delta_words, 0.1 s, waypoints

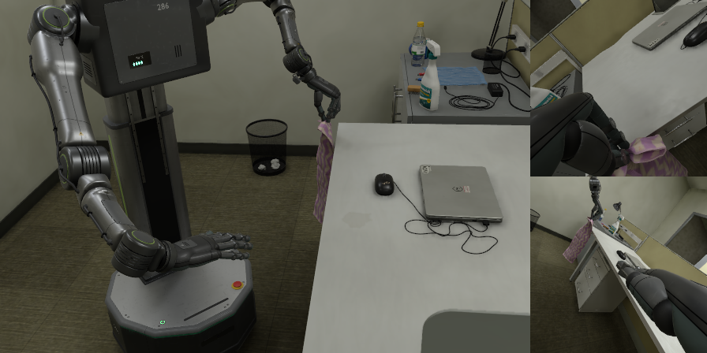R -183 808 984, 22 95 20, 70 -30 65, 32, tips 66 123 89, 31 166 121, 5 179 124, -20 166 123, -44 137 112. L 182 806 1868, -1 100 0, -98 -1 18, 0, tips 17 -44 148, 25 -60 150, 5 -59 149, -15 -58 145, -33 -60 129. Camera 1639, -3 49 87, 100 6 0

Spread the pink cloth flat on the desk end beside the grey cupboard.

R right 0 tipaway 0 open 1t500500500i500501500m500500500r500500500l500501499 L away 2t503482494i500511496m500503498r500500500l500499501
